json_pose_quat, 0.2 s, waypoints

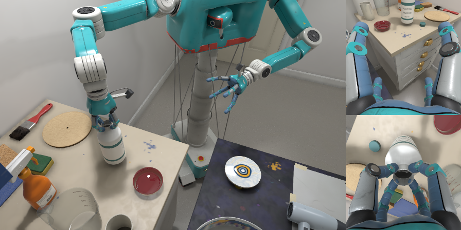R 409 -623 199, 1 0 -100, 64 -77 0, 27, tips 0 -20 123, 20 0 123, 0 21 123, -21 0 123. L 385 -181 154, 11 -96 -27, -68 -27 68, 126, tips 0 73 123, 73 0 123, 0 -73 123, -73 0 123. Camera 953 -634 760, -64 29 -72, 40 92 2
{"right": {"position": [0.409, -0.623, 0.199], "rotation": [0.000, 0.940, 0.341, 0.003], "gripper": 0.027, "thumb": [0.000, -0.020, 0.123], "index": [0.020, 0.000, 0.123], "middle": [0.000, 0.021, 0.123], "ring": [-0.021, 0.000, 0.123]}, "left": {"position": [0.385, -0.181, 0.154], "rotation": [0.543, 0.754, -0.261, 0.261], "gripper": 0.126, "thumb": [0.000, 0.073, 0.123], "index": [0.073, 0.000, 0.123], "middle": [0.000, -0.073, 0.123], "ring": [-0.073, 0.000, 0.123]}}

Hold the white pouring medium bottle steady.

{"right": {"position": [0.407, -0.530, 0.209], "rotation": [-0.001, 0.940, 0.341, 0.005], "gripper": 0.013, "thumb": [0.000, 0.003, 0.110], "index": [-0.010, 0.000, 0.104], "middle": [0.000, -0.011, 0.102], "ring": [0.010, 0.000, 0.103]}, "left": {"position": [0.386, -0.181, 0.154]}}
